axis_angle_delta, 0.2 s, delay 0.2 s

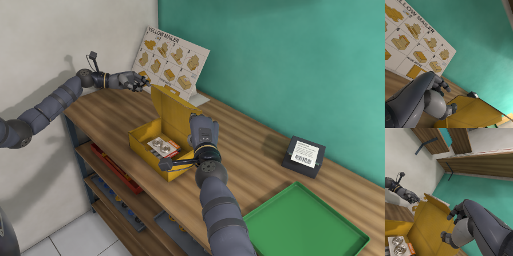R 608 13 1028, 39 69 -61, 44 44 78, 18, tips 15 23 124, 15 69 125, 7 44 74, -10 40 66, -21 39 59. L 661 349 1000, 28 -95 -15, -96 -29 1, 18, tips 15 -24 124, 15 -70 126, 6 -43 74, -10 -40 66, -22 -39 60. Base. Camera 189 -424 1501, 55 57 -61, 75 -66 6

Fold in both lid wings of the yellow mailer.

right position: 1.6 -4.2 -0.5; rotation: -0.05 0.47 0.88 16.8; gripper: 1.8; thumb: 0.0 0.0 0.0; index: 0.0 0.0 0.0; middle: 0.0 0.0 0.0; ring: 0.0 0.0 0.0; little: 0.1 0.0 -0.1
left position: 0.0 0.0 0.0; gripper: 1.7; thumb: 0.0 0.0 0.0; index: -0.1 0.0 -0.1; middle: 0.0 0.0 0.0; ring: 0.0 0.0 0.0; little: 0.0 0.0 0.0
base: 0.0 0.0 0.0
